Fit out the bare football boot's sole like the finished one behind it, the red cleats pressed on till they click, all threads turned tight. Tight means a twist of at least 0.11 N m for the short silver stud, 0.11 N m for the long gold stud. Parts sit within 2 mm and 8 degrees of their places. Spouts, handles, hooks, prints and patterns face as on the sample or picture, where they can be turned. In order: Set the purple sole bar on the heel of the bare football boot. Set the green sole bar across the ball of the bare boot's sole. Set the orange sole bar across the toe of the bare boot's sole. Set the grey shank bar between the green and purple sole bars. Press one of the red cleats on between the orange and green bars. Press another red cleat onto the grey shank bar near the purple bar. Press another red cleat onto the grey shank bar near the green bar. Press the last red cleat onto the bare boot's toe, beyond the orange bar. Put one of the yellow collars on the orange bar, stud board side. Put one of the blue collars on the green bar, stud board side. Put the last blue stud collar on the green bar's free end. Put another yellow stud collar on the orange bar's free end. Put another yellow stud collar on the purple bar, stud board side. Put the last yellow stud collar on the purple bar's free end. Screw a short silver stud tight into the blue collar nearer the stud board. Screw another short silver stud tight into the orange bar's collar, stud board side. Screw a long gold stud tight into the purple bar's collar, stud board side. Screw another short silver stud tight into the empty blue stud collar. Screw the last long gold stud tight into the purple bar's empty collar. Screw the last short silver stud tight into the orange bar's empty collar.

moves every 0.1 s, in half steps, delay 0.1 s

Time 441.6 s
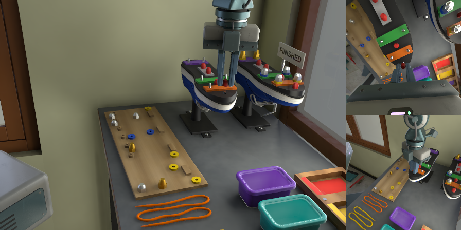C527 R530571431500600500600500493013e465470387

R500512500
R500512500
R500512500
R500512500
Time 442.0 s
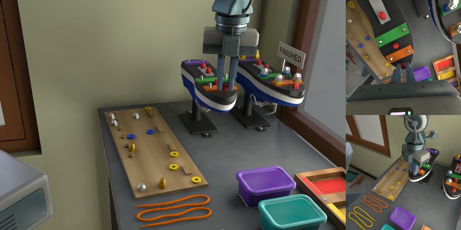C527 R530573431499600500600501493013e466470388

R500512500
R500510500
hold
hold
